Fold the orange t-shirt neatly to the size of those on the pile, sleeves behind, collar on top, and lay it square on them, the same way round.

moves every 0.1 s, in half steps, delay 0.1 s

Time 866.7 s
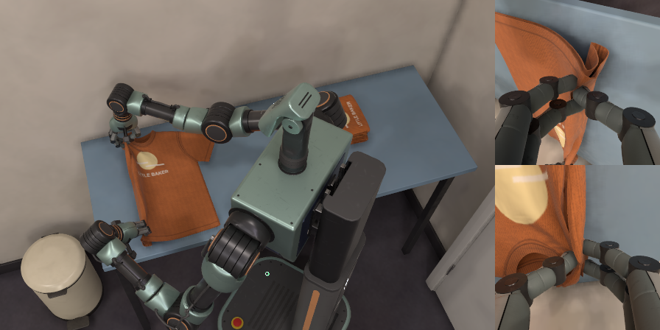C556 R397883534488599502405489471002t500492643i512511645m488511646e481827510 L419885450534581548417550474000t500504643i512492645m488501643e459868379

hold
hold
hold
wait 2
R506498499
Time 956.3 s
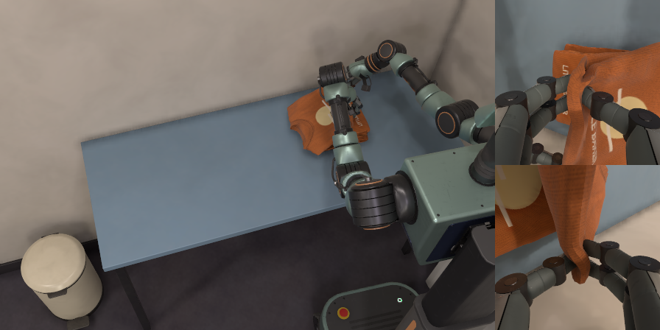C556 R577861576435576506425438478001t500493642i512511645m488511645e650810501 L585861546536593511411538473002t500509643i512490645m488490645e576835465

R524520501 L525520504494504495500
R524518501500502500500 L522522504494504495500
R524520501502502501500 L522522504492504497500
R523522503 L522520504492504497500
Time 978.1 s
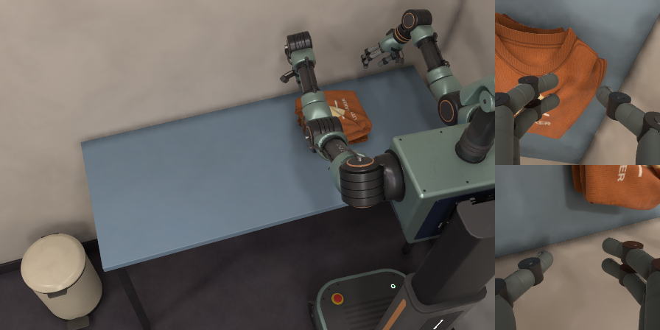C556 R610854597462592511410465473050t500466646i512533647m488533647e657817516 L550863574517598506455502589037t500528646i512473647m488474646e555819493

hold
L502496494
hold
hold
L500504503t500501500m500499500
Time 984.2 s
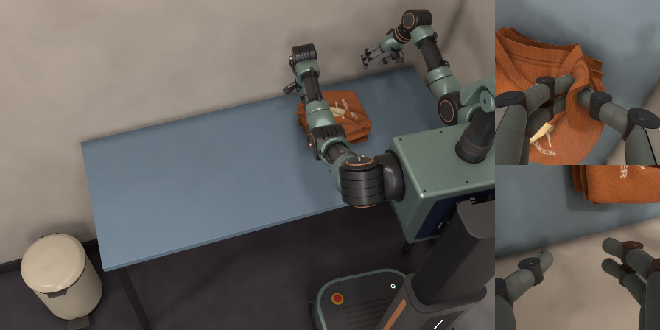C556 R610854597462592511410466473050t500466646i512533647m488533647e657817516 L552875568512599499455506589002t500508642i512490645m488488645e558825490

L504494478
L506496479
L506496479
L505496481
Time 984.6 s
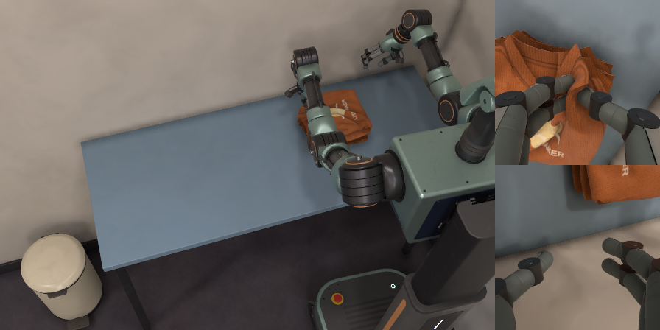C556 R610854597462592511410466473050t500466646i512533647m488533647e657817516 L553874564512599499455506589002t500507642i512490645m488488645e560829487

L502496484
L501498488
L502498494
hold
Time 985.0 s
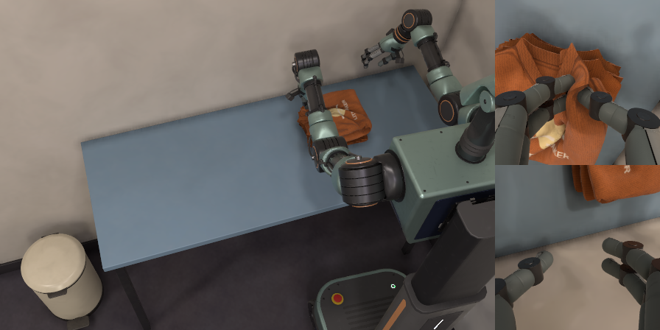C556 R610854597462592511410466473050t500466646i512533647m488533647e657817516 L554874561512599499455506589002t500507642i512490645m488488645e560831484

hold
hold
L501496496
hold
L502498491
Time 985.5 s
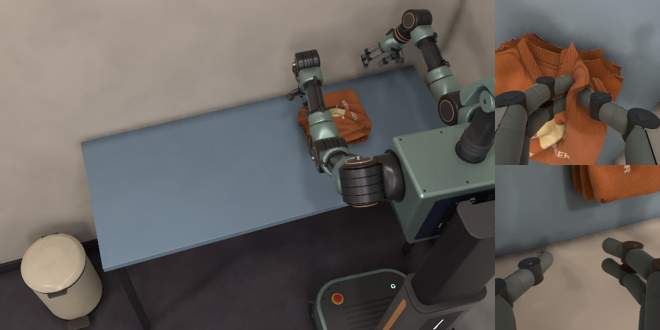C556 R610854597462592511410466473050t500466646i512533647m488533647e657817516 L554874561512599499455506589002t500507642i512490645m488488645e561831484

L504498488
L504500485
L504502485
L504504485
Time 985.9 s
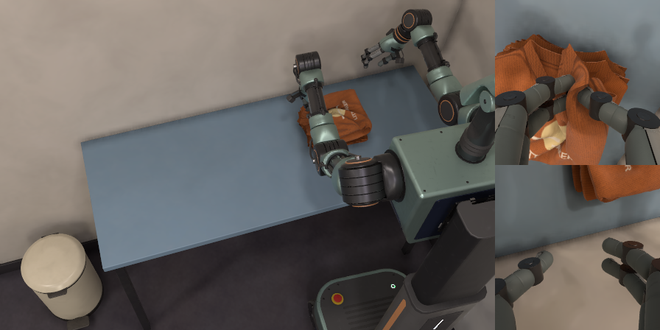C556 R610854597462592511410466473050t500466646i512533647m488533647e657817516 L554874559512599499455506589002t500507642i512490645m488488645e561833483

L504506488
L503506492
L502506497
L501506498
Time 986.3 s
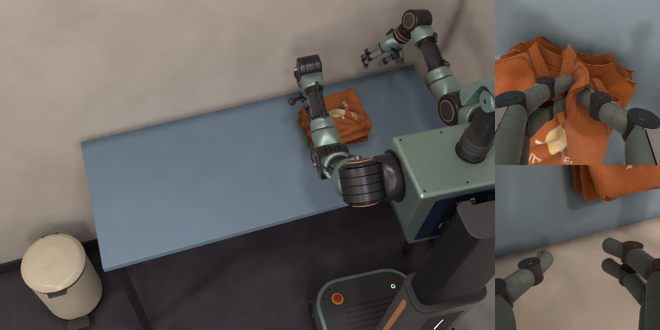C556 R610854597462592511410466473050t500466646i512533647m488533647e657817516 L555876557512599499455506589002t500507642i512490645m488488645e562835481

hold
L501500498
hold
hold
hold
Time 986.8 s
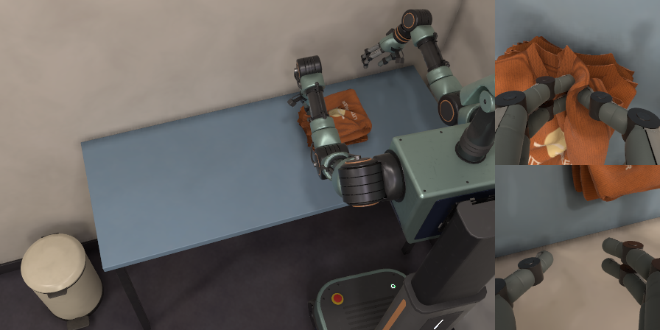C556 R610854597462592511410466473050t500466646i512533647m488533647e657817516 L555877557512599499455506589002t500507642i512490645m488488645e562835481

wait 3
R499498492499500502500i500499500m500499500
R495500486495498504500t500503500i500497500m500497500
R492502478489496507500t500506499i500496499m500496499
R491502473485494509500t500503500i500497500m500497500
R486504466481494511500t500504499i500497499m500496499
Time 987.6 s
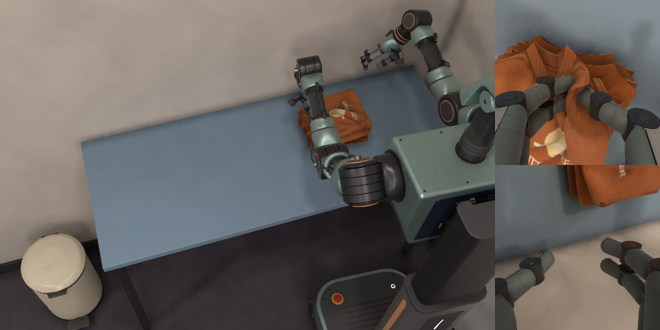C556 R609854595459591506411462474045t500469645i512531646m488531647e657818516 L555877557512599499455506589002t500507642i512490645m488488645e562835481

R481506460481492511500t500511498i500491499m500491499
R478508457481492511500t500504500i500496500m500496500
R476510456483492512500t500503501i500497501m500496501 L500498497
R473510454482492514500t500501501i500497501m500497501
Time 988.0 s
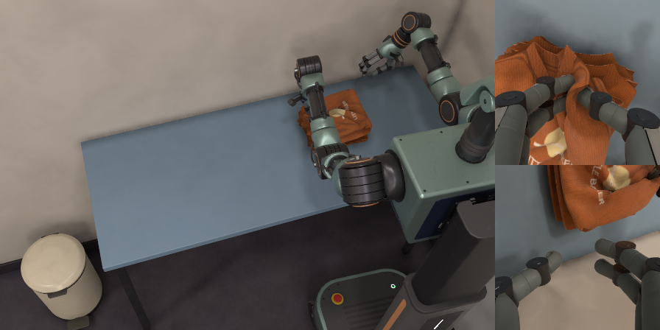C556 R606856587453588492416452475030t500477644i512524646m488524646e657818516 L555877558512599499455506589002t500507642i512490645m488488645e562835481

R471512449480490512500t500504499i500497499m500497499
R468514447481490511500t500502500i500498500m500497500
R466514449483490509500t500504500i500496500m500495500
R465514450485490509500t500503501i500497501m500496501
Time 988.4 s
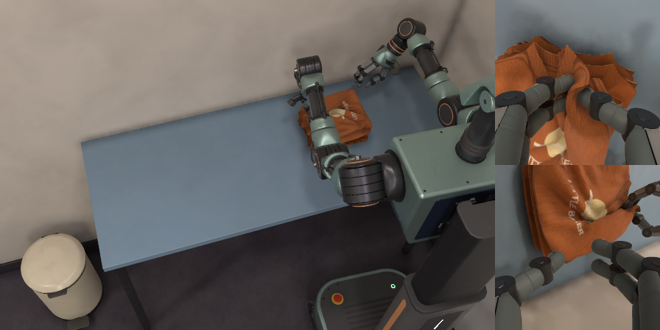C556 R599859577447581477422442477026t500479645i512522646m488521646e656820515 L555877557512599499455506589002t500507642i512490645m488488645e562835481

R467516451487492510500t500503500i500496500m500496500
R467516454490494510500t500504500i500496500m500496500
R468514460492496507500t500504500i500495500m500496500
R468516463494496505500
